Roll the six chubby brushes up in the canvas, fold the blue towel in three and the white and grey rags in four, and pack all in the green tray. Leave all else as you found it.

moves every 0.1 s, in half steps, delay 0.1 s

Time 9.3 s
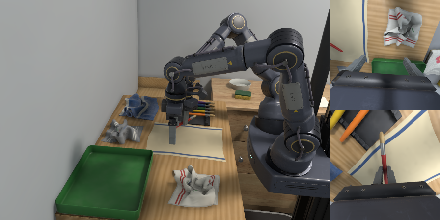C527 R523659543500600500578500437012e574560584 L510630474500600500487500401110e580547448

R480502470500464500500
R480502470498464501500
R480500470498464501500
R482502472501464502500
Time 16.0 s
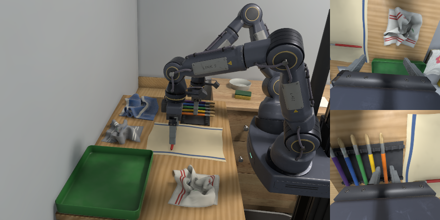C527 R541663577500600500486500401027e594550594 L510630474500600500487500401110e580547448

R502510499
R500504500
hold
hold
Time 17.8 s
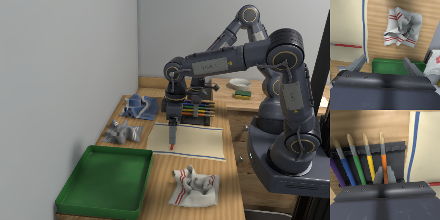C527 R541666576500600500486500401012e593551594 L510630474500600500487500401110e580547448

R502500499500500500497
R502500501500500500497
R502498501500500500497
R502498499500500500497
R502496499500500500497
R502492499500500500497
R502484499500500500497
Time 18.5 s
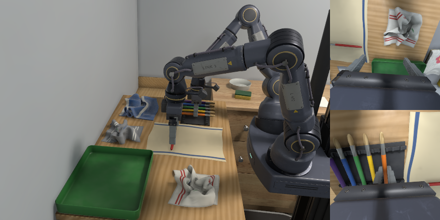C527 R541665577500600500486500401012e593551595 L510630474500600500487500401110e580547448

R502476499500500500497
R499468496500498500497
R497462490500496500497
R493468483500488500497
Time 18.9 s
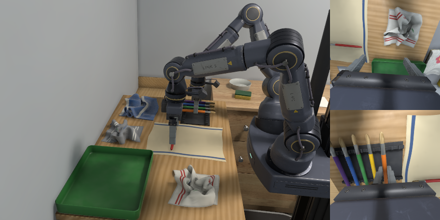C527 R541659576500600500487500401012e597549594 L510630474500600500487500401110e580547448

R491480475500476500497
R490492470500468500497
R489498466500466500497
R486500464500466500497
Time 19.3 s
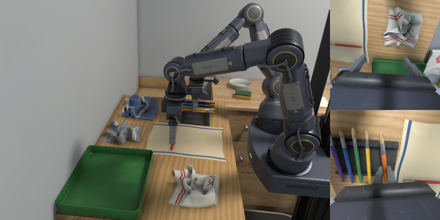C527 R538657570500600500507500400012e595550593 L510630474500600500487500401110e580547448

R486500462500464500497
R486500462500464500497
R486500464498466501497
R486500464498466501497
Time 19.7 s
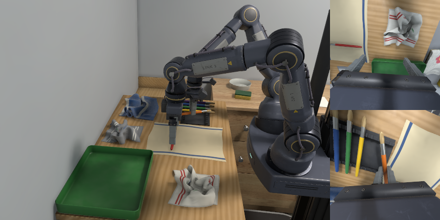C527 R535657562500600500532500405012e590552592 L510630474500600500487500401110e580547448

R488500464501464502497
R486498464501466502497
R486498462500466500497
R486500462500466500497
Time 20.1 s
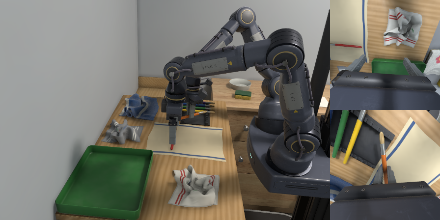C527 R532657556500600500552500415012e587553590 L510630474500600500487500401110e580547448

R486500462500464500497
R486500464500464500497
R486500464498466501505
R488500464500466500500
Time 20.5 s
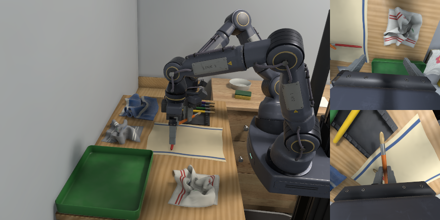C527 R528657548500600500573500431012e581556588 L510630474500600500487500401110e580547448

R488500464500466500500
R486500462501466502500
R486500464501466502500
R486498464500466500500
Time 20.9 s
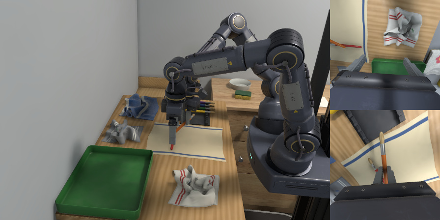C527 R525657540500600500587500451012e577559585 L510630474500600500487500401110e580547448

R486500464500464500500
R487502466498466501500
R490506470498466501500
R491510475500472500500
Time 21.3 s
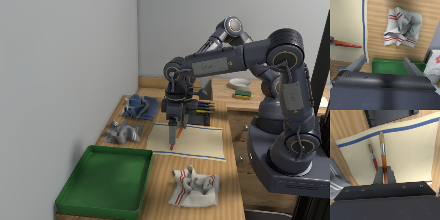C527 R522658533500600500597500474012e572562582 L510630474500600500487500401110e580547448

R493516481500482500500
R497522488
R501524496
R502526499501500502500
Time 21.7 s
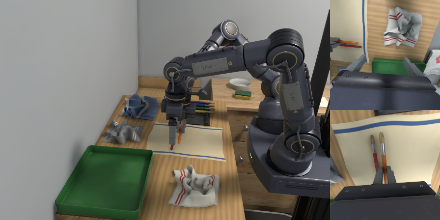C527 R520662529500600500599500486012e568566580 L510630474500600500487500401110e580547448

R502524501
R502524499
R502522499
R502516501e488514503
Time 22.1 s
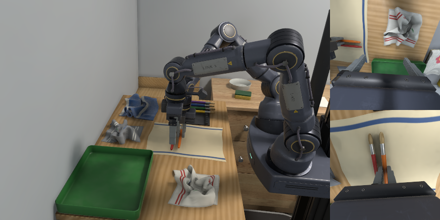C527 R520668529500600500599500486012e565568578 L510630474500600500487500401110e580547448

R501510502
hold
hold
hold
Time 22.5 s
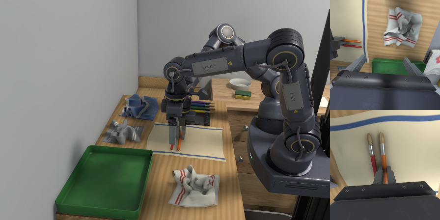C527 R520669529500600500599500486012e564569579 L510630474500600500487500401110e580547448

hold
R501500502
hold
R500502500
R500500500
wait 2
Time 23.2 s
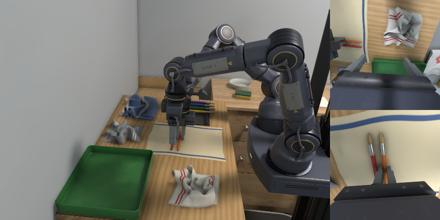C527 R520670529500600500599500486012e564570579 L510630474500600500487500401110e580547448

hold
R502498501500500500510
R502498499500500500504
hold
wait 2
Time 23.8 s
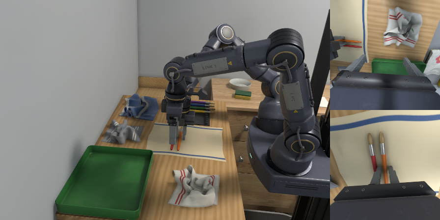C527 R520670529500600500599500486022e564570579 L510630474500600500487500401110e580547448

hold
hold
hold
R502494501500500500511
R502488501
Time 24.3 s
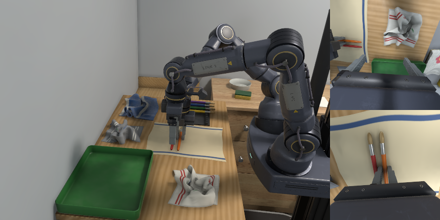C527 R520670529500600500599500486016e564570579 L510630474500600500487500401110e580547448

R502478501
R502470501
R502462501
R503458503
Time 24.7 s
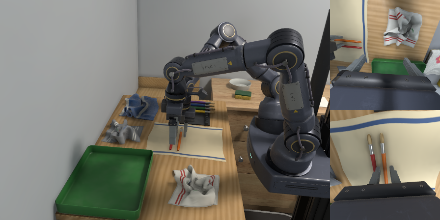C527 R520665529500600500599500486027e566568579 L510630474500600500487500401110e580547448

R506462513500508500500
R510470522500518500500
R515482533500526500500
R517492539500532500500
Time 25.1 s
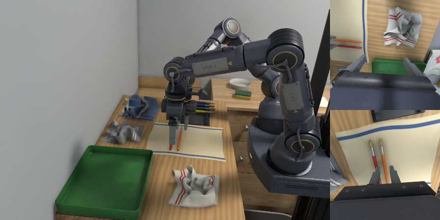C527 R521658533500600500597500475027e571563582 L510630474500600500487500401110e580547448

R518498545500536500500
R518498543500534500500
R520498544500534500500
R520498544500536500500
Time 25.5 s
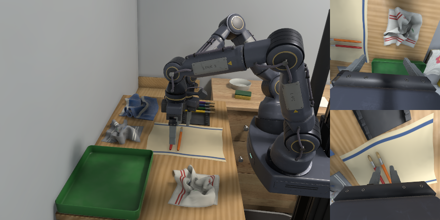C527 R524657541500600500589500454027e575560585 L510630474500600500487500401110e580547448

R520498544500536500500
R518498543500534500500
R518496543500534500500
R518498545500534500500
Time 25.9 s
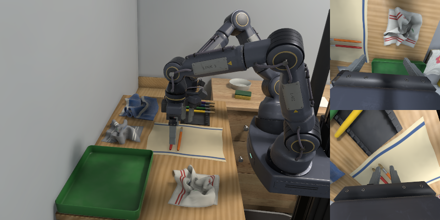C527 R529657551500600500572500431027e582556590 L510630474500600500487500401110e580547448

R518498543500534500500
R518498545500536500500
R520498542500534500500
R520498544500534500500
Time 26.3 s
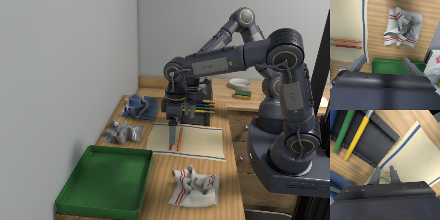C527 R532657559500600500555500417027e587554592 L510630474500600500487500401110e580547448

R520496544500534500500
R518498543500534500500
R518498543500534500500
R518498543500536500500
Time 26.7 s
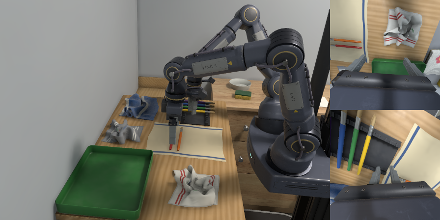C527 R536657569500600500530500405027e594551594 L510630474500600500487500401110e580547448

R518498543500536500500
R520498544500536500500
R518498543500534500500
R517498541500532500500
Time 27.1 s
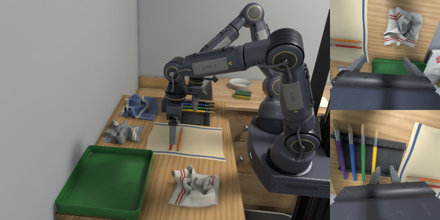C527 R540657579499600500504500400027e599549596 L510630474500600500487500401110e580547448

R516506537502530499500
R514512529502526499500
R509522518500516500500
R505530509
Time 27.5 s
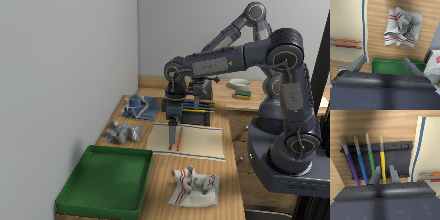C527 R542659584500600500487500401027e600549597 L510630474500600500487500401110e580547448

R504530505
R502526501500500500500
R502518499
R501510498
